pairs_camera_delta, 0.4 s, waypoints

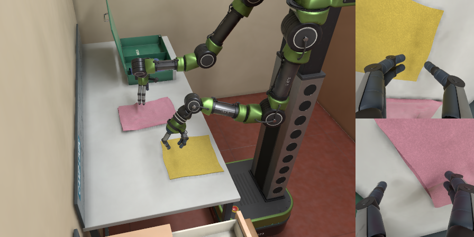R -188 -133 1849, -1 77 64, -16 63 -76, 121, tips 0 -69 146, 12 69 147, -12 69 146. L -15 123 1501, -6 78 63, -92 19 -33, 39, tips 0 29 146, 12 -28 147, -12 -28 147. Base. Camera 1953, 1 -76 -65

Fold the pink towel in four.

R: position x=+1 y=+3 z=-7 rotation rx=+0.5 ry=-0.1 rz=+0.0 grip=+1 thumb thumb_x=+0 thumb_y=+0 thumb_z=+0 index index_x=+0 index_y=+0 index_z=+0 middle middle_x=+0 middle_y=+0 middle_z=+0 | L: position x=+1 y=+6 z=-4 rotation rx=+0.3 ry=+0.0 rz=+0.0 grip=+1 thumb thumb_x=+0 thumb_y=+0 thumb_z=+0 index index_x=+0 index_y=+1 index_z=+0 middle middle_x=+0 middle_y=+0 middle_z=+0 | base forward=-1 left=-16 turn_left=+0.0
